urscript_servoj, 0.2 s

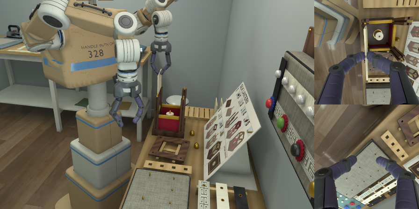R joints 120 13 -131 72 -67 38 73, 480 -238 251, -1 0 -100, 29 96 0, 36, tips 0 -26 146, 0 26 146. L joints 132 12 -109 114 -67 35 42, 314 130 297, -3 4 -100, 85 52 0, 0, tips 0 7 146, 0 -8 146. Torso joints 598. Base. Camera 1013 -745 668, -57 70 -43, 77 64 3
servoj([2.0981, 0.2267, -2.2897, 1.2557, -1.1657, 0.6614, 1.2691]) # right
rq_move(183) # right
set_thumb([0.000, -0.026, 0.146]) # right
set_index([0.000, 0.026, 0.146]) # right
servoj([2.3077, 0.2116, -1.9024, 1.9832, -1.1659, 0.6169, 0.7366]) # left
rq_move(255) # left
set_thumb([0.000, 0.007, 0.146]) # left
set_index([0.000, -0.008, 0.146]) # left
set_torso([0.598])
set_base([0.000, 0.000, 0.0000])

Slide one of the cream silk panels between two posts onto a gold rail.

set_thumb([0.000, -0.027, 0.146]) # right
servoj([2.3002, 0.2138, -1.9046, 1.9815, -1.1634, 0.6146, 0.7378]) # left
set_thumb([0.000, -0.005, 0.140]) # left
set_index([0.000, 0.009, 0.137]) # left
set_base([0.000, 0.000, 0.0002])
